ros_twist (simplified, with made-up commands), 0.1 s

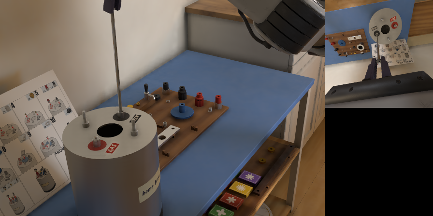R 653 269 526, 25 -2 -97, 13 99 1, 13. Base. Camera 215 1001 776, 36 -78 -51, -92 -39 -5

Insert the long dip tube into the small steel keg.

twist: {linear: {x: -0.001, y: 0.002, z: -0.025}, angular: {x: 0.00, y: 0.00, z: 0.00}}
gripper: {position: 0.004}
cmd_vel: {linear: {x: 0.000, y: 0.000}, angular: {z: 0.00}}
